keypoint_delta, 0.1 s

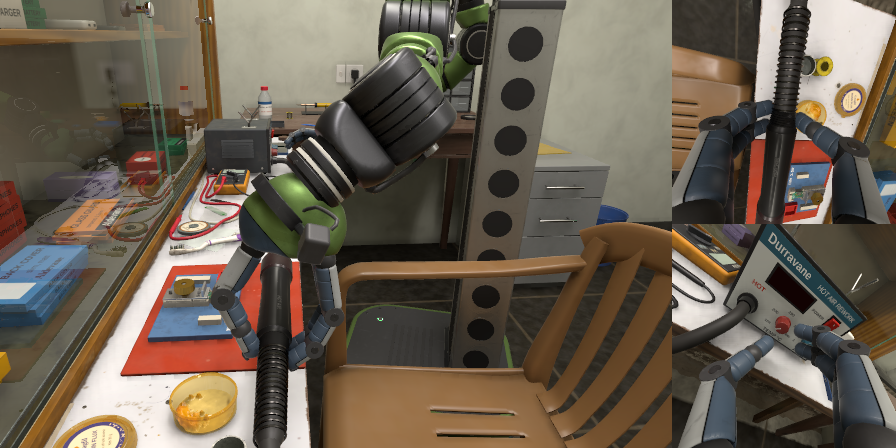R -119 299 1276, -98 17 -8, -18 -70 70, 22, tips 0 -20 146, 12 19 146, -12 19 146. L -53 258 345, -17 96 -21, -97 -20 -15, 20, tips 0 18 144, 12 -18 146, -12 -21 146. Base. Camera 348, 1 38 93, 100 -2 0

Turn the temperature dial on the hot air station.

R485519501501506506500481486t500500500i500500500m500500500 L500499500515503502486497497t500473487i500525488m500528488
